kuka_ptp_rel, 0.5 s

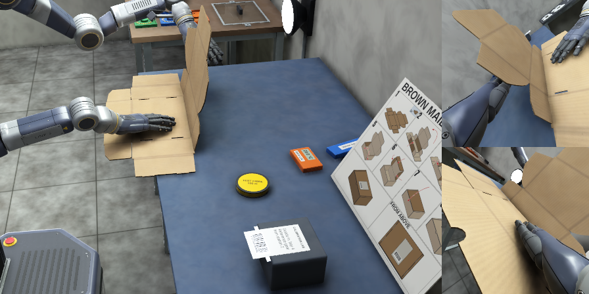R joints 33 -9 -48 105 12 -47 -24, 448 -27 778, 26 14 -96, 82 49 29, 31, tips 55 104 75, 27 144 96, 5 155 99, -17 145 97, -39 121 88. L joints 28 55 -20 49 66 -87 -72, 629 237 895, 11 -22 -97, -43 87 -24, 29, tips 54 -105 74, 27 -144 96, 5 -153 102, -17 -145 97, -39 -121 88. Torso joints 553. Base. Camera 506 -1357 1638, 11 83 -55, 99 -12 0

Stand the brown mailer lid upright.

R: PTP_REL {A1 0.01, A2 0.25, A3 -0.06, A4 -0.20, A5 0.10, A6 0.00, A7 0.14}
R: GRIP(15.6)
R: SET_index({index_x -0.8, index_y -0.9, index_z 1.3})
R: SET_middle({middle_x -0.3, middle_y -2.5, middle_z 1.4})
R: SET_ring({ring_x -0.8, ring_y -0.6, ring_z 0.9})
R: SET_little({little_x -0.6, little_y 1.6, little_z -1.3})
L: PTP_REL {A1 2.60, A2 -5.73, A3 -2.05, A4 6.28, A5 2.05, A6 -11.79, A7 -7.12}
L: GRIP(29.8)
L: SET_thumb({thumb_x 1.5, thumb_y 1.8, thumb_z 0.2})
L: SET_index({index_x 0.0, index_y 1.0, index_z 1.2})
